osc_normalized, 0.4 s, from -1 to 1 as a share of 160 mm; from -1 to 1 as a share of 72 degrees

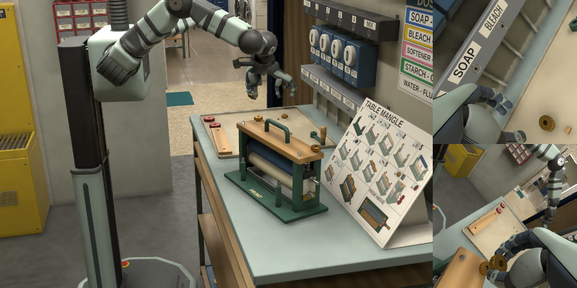R 485 -213 1145, 1 0 -100, -18 98 0, 19, tips 13 23 104, 20 54 105, 5 55 105, -8 35 50. L 657 370 963, 2 1 -100, -100 8 -1, 36, tips 13 -15 104, 20 -64 106, 5 -64 105, -8 -34 55. Base. Camera 392 -1752 1605, -2 93 -38, 100 0 -3

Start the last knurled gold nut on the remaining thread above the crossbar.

[0.000, 0.000, 0.000, 0.000, 0.000, 0.000, 0.92, -0.002, -0.031, 0.012, -0.002, 0.015, 0.006, 0.001, 0.012, 0.004, 0.000, 0.003, -0.006, -0.001, -0.024, -0.075, -0.001, 0.004, -0.001, 0.11, 0.000, 0.000, 0.000, 0.000, 0.000, 0.000, 0.000, 0.000, 0.000, 0.000, 0.000, 0.000, 0.000, 0.000, 0.000]
